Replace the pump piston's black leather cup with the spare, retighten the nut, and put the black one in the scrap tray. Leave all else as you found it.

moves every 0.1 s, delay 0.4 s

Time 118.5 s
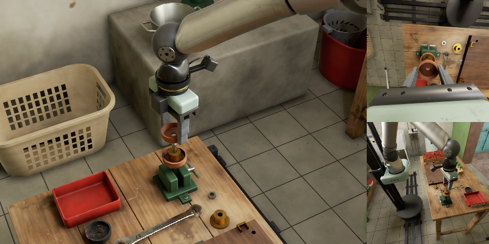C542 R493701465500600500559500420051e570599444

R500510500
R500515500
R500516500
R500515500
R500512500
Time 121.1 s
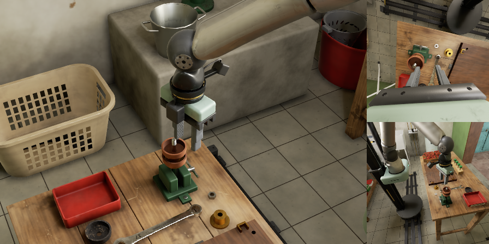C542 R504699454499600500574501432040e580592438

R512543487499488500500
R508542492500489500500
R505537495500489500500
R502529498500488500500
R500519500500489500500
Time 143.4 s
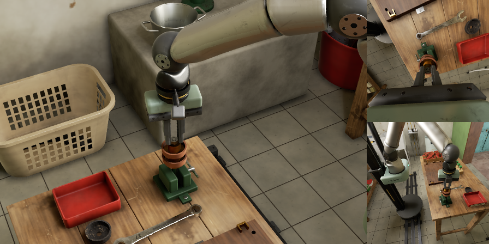C542 R493705465500600500400500498016e563602429

R500501501501553499500
R500501501500553499500
R500501501500541500500
R500501501500519500500
hold
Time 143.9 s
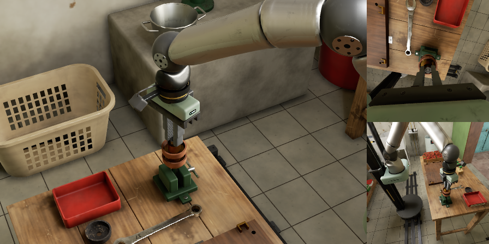C542 R493705465500600500445500584016e560604421

hold
R500501500500500500511
hold
hold
R500500500
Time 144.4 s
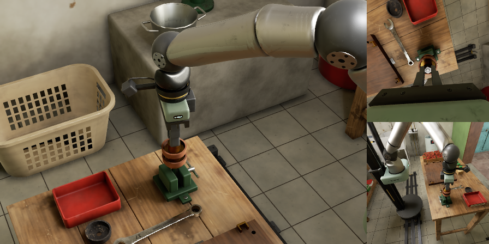C542 R493705465500600500479500598016e559606418

R500500500500496500500
R500500500500477500500
R500499500500456500500
R500499500500446500500
R500500500500445500500
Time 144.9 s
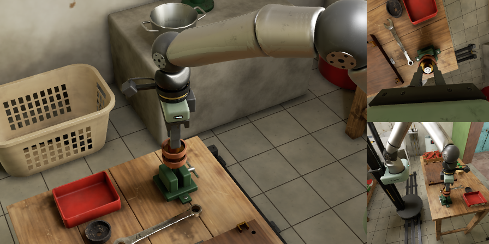C542 R493705465500600500477500597027e559606418

R500500500500445500500
R500500500500445500500
R501500500500445500500
R500500500500445500500
R500500500500445500500e506497518
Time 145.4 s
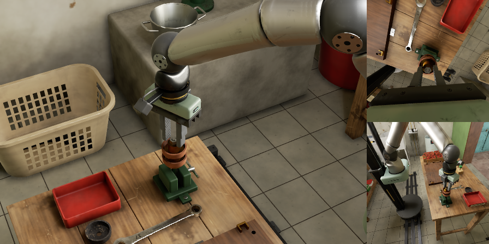C542 R493705466500600500408500538027e562603426

R500500500500445500500
R500500501500445500500
R500500500500445500500
R500500500500446500500
R500500500500445500500
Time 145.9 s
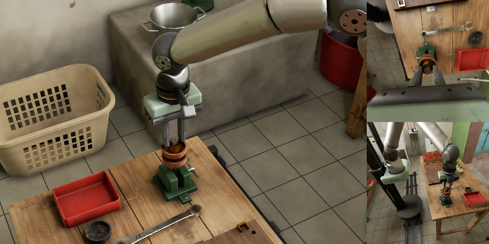C542 R493705466500600500421500439027e565601434

R500500500500445500500
R500500500500445500500
R500500500500445500500
R500500500500445499500
R500500500500445500500
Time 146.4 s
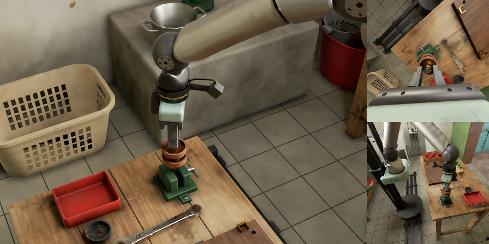C542 R493705466500600500513500401027e568600442

R500500499500449500500
R500500500500468500500
hold
hold
R500500499500500500473
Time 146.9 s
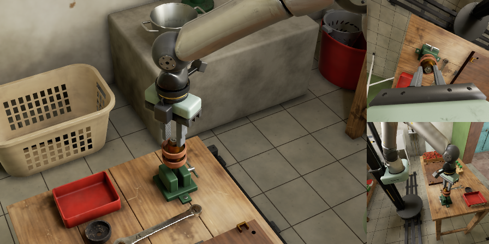C542 R493705466500600500592500460027e570601449

hold
R500500500
hold
R500500500500504500500
R500500500500524500500
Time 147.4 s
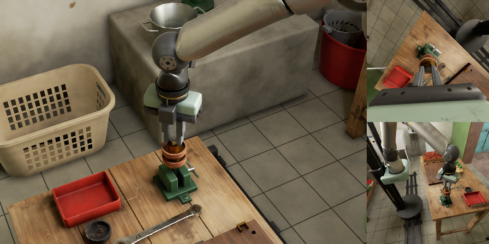C542 R493705465500600500595500469016e570601450

R500500500500544500500
R500500500500553500500
R500500500500555500500
R500500500500555500500
R500500500500555500500
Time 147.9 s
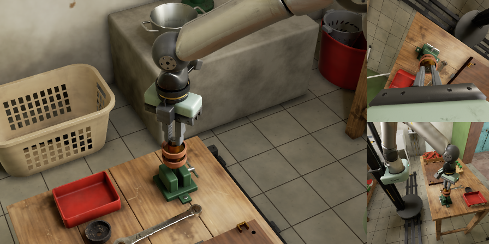C542 R493705465500600500579500439016e569601447

R500500500500555500500
R500500500500555500500
R500500500500555500500
R500500500500555500500e496501489
R500500500500555500500
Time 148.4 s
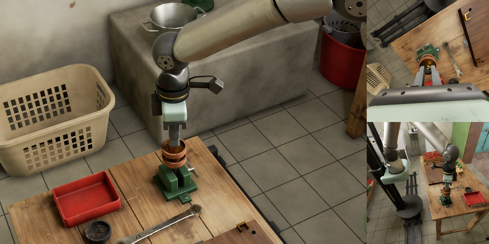C542 R493705465500600500476500403016e567600439

R500500500500555500500
R500500500500555500500
R500500500500555500500
R500500500500555500500
R500500500500555500500
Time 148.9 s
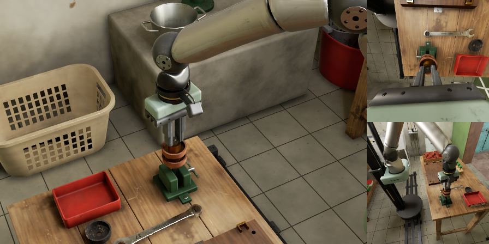C542 R493705465500600500407500462016e564601432

R500500500500555500500
R500500500500555500500
R500500500500555500500
R500500500500551500500
R500500500500532500500
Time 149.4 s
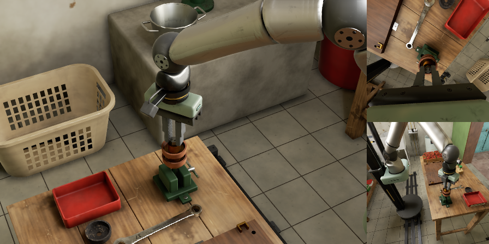C542 R493705465500600500428500569016e561603424

hold
R500500500500502500500
hold
hold
R500500500500499500511
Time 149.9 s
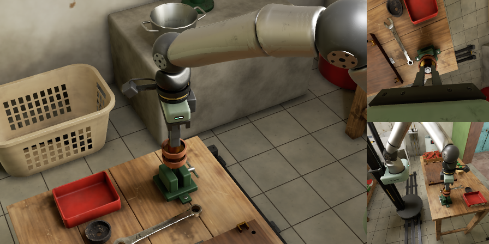C542 R493705465500600500479500598016e559606418

hold
hold
hold
R500500500500497500500
R500500500500477500500
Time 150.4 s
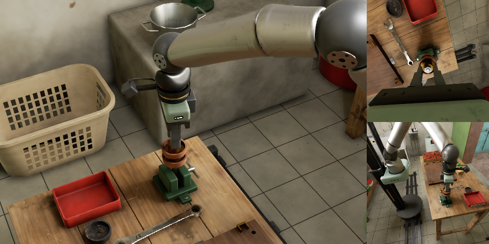C542 R493705465499600500479500598027e559606418

R500500501500456500500
R500500501500447500500
R500500500500445500500
R500500499500445500500
R500500500500445500500
R500500500500445500500
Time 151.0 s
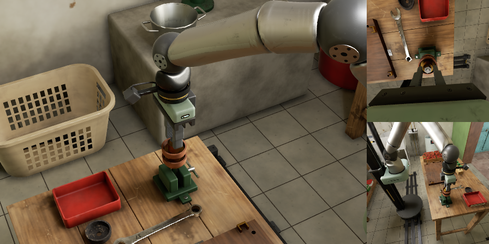C542 R493705466500600500439500580027e560604423

R500499500500445500500
R500500500500445500500
R500500500500445500500
R500500500500445500500
R500500500500445500500
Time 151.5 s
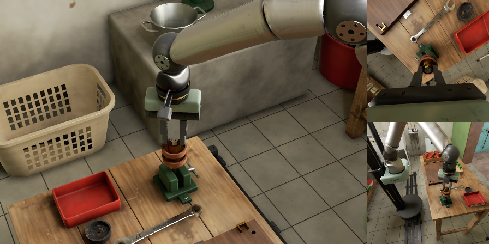C542 R493705465500600500403500477027e564601431

R500500500500445500500e505499517
R500500500500445500500
R500500500500445500500
R499500500500445500500
R500500500500445500500
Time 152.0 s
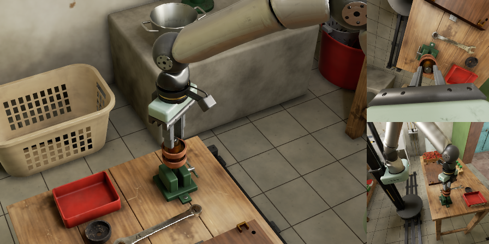C542 R493706465500600500462500408027e566601439

R500500500500445500500
R500500500500445500500
R500500500500449500500
R500500500500468500500
R500500500500489500500
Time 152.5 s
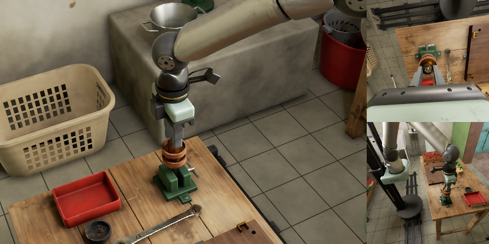C542 R493705466500600500569500427027e569601446

hold
R500500500500500500473
hold
hold
hold
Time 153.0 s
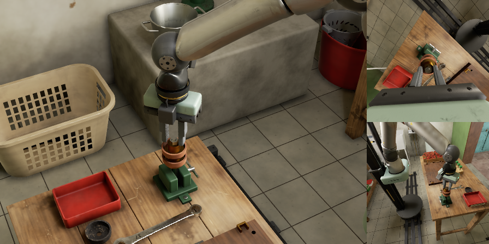C542 R493705466500600500595500469027e570601450

R499500500500504500500
R499500500500524500500
R499500500500544500500
R499500500500553500500
R499500500500556500500
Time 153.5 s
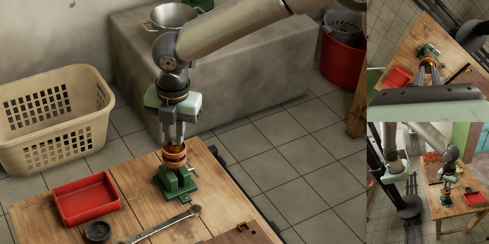C542 R493705466500600500595500468016e570601450

R499500500501556500500
R499500500501556500500
R499500500500556500500
R499500500500556500500
R499500500501556500500
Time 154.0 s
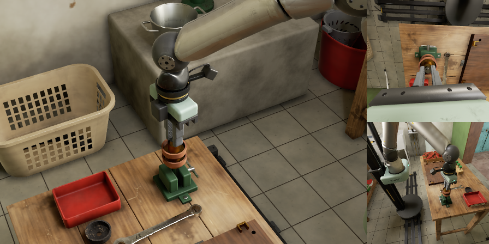C542 R493705466500600500539500408016e568601443

R499500500501556500500e496501489
R499500501500556500500
R499500501500555500500
R499500501501555500500
R499500501501556500500
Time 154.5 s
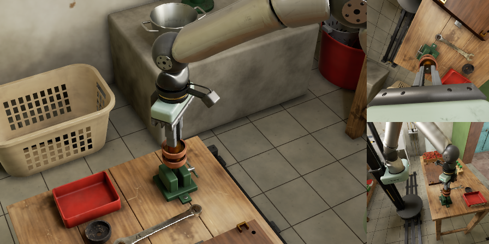C542 R493705465500600500440500420016e565601436

R500500501501556500500
R500500501501556500500
R500500501501556500500
R500500501500553500500
R500500501500543500500
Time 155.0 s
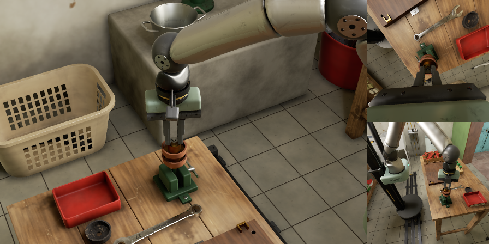C542 R493706465500600500401500511016e562602428

R500500501501532500500
R500500501501524500500
R500500500500517500500
R500500500500510500500
hold
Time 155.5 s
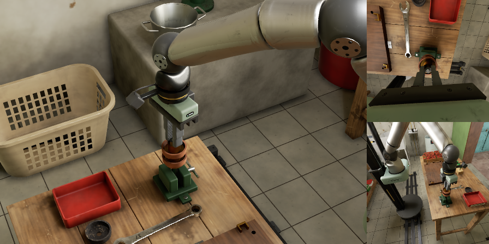C542 R493706465500600500449500586016e560605421

hold
R500500500500502500512
hold
hold
hold
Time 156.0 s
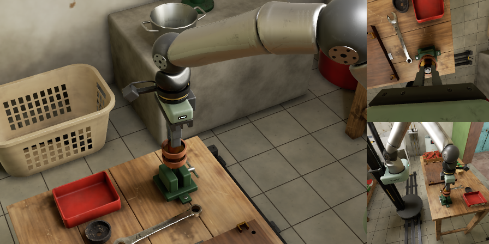C542 R493706465499600500466500594016e559605420

R500499500
R500493500
R500486500500499500540
R497486497500493500540
R492490493500485499538
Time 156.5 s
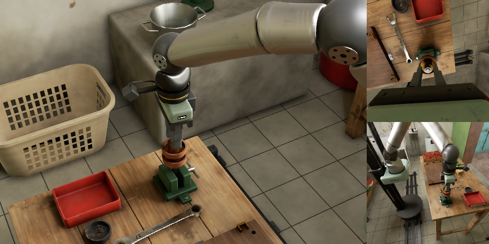C542 R493706465499600500467500595028e559605419

R486493488500482499500
R481495484500482500500
R477498480500482500500
R475500478500482500500
R474500477500482500500
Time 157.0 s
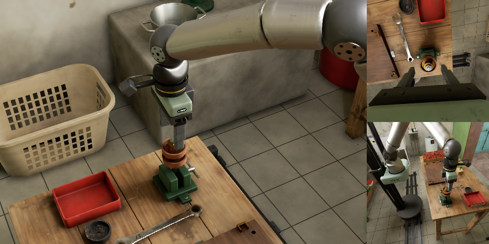C542 R491700463500600500454500589069e560604419

R475501477500482500500
R474504477500482500500
R475506478499482500500
R475509479499482501500
R476511479500482501500
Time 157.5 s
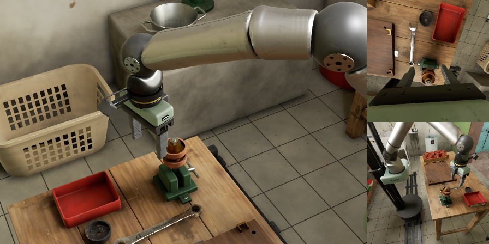C542 R478699452500600501426500568069e555609418

R477515480500482500500
R478519481500482500500
R481523484500482500500
R483525485500482500500
R486528488500482501500
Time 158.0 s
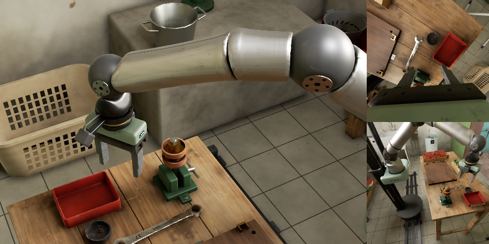C542 R463704439500600500406500535069e546619417

R489530491500482501500
R492531493500482500500
R495531495500482500500
R497526497499482500500
R499521499499482500500
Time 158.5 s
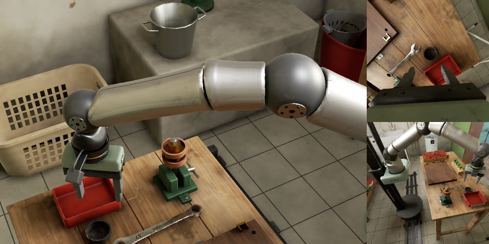C542 R455717432500600500400500504069e539632417

R499516500500482501500
R500510499500483500500
R500504500500489500500
hold
hold
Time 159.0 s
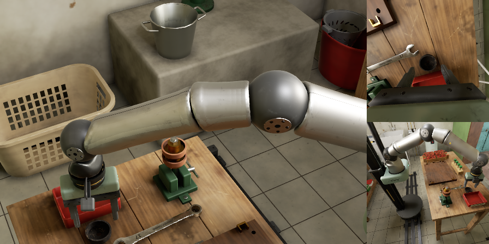C542 R452731430500600500405500470069e535639419

hold
hold
R500506499
R500513499
R500517499
R500516500
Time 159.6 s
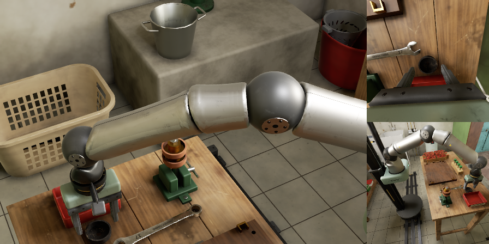C542 R452733430500600500409500458069e535639419

R500510500
hold
hold
R500500500500500500480
hold
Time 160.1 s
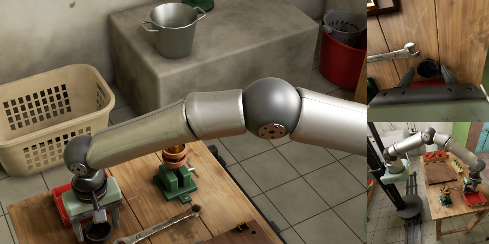C542 R452740430500600500409500458069e534643419

hold
hold
hold
hold
R500498500
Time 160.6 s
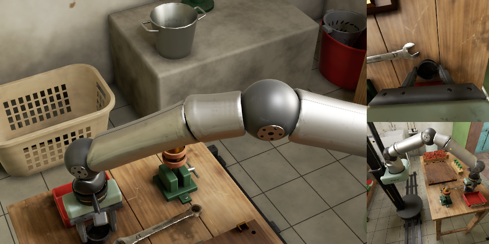C542 R452740430500600500409500458051e534643419

R500493500
R499482501
R498472504
R495466514
R491466524
R487475533
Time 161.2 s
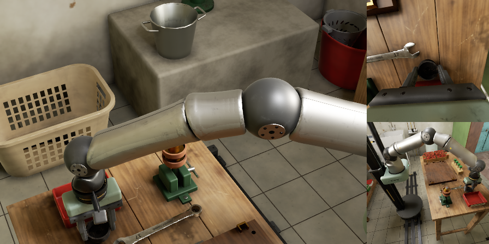C542 R452735430500600500409500458051e534641419

R485487539
R486502536
R489512527
R494516515
R497514507
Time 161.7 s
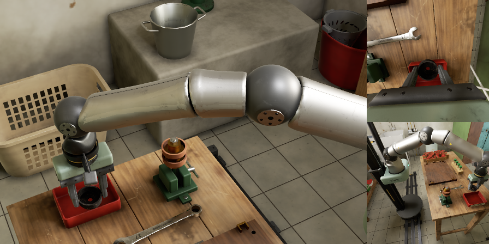C542 R446722446500600500409500458051e534643428

R499509502
hold
hold
hold
hold
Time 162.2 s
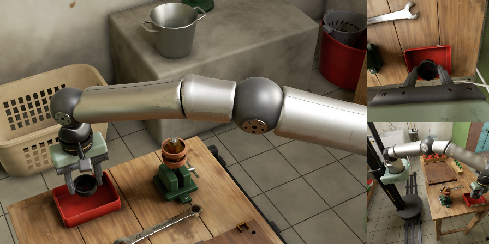C542 R444729452500600500409500458051e531653434

R499508499
R499517497
R499521498
R500519499
R500515500
R500511500
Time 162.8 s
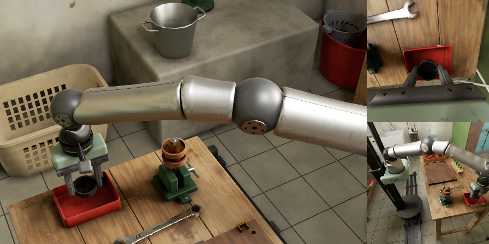C542 R444732452500600500409500458051e530655433

R499505500
hold
hold
hold
R500500500500500500512
